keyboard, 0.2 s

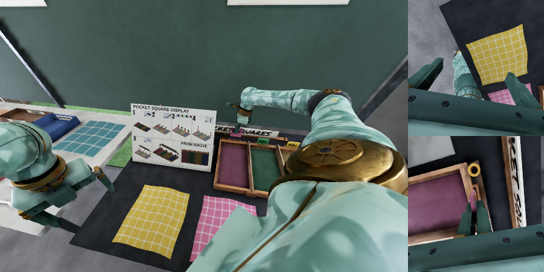R 177 492 587, -16 99 3, 19 0 98, 5. L -306 365 148, 0 100 0, 71 0 71, 110. Base. Head -45 42. Camera 1397, 0 67 74, 100 0 0

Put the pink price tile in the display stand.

R> a1 f18 x5
